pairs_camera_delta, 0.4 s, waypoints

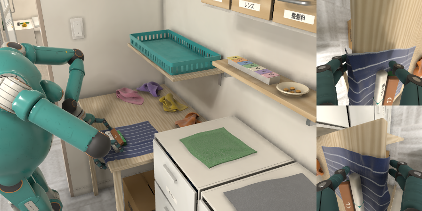R -212 238 1523, 55 63 54, -74 67 -3, 91, tips 0 -55 146, 12 54 146, -12 53 147. L -296 150 1712, 55 63 55, 74 -67 4, 91, tips 0 55 145, 12 -53 147, -12 -53 147. Base. Camera 868, -3 -90 -43

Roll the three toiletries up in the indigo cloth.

R: position x=+1 y=-3 z=-1 rotation rx=+0.0 ry=+0.0 rz=-0.1 grip=-1 thumb thumb_x=+0 thumb_y=+1 thumb_z=-1 index index_x=+0 index_y=-1 index_z=+0 middle middle_x=+0 middle_y=-1 middle_z=-1 | L: position x=+0 y=-3 z=+0 grip=-1 thumb thumb_x=+0 thumb_y=-1 thumb_z=+0 index index_x=+0 index_y=+1 index_z=+0 middle middle_x=+0 middle_y=+1 middle_z=+0 | base forward=+0 left=+0 turn_left=+0.0
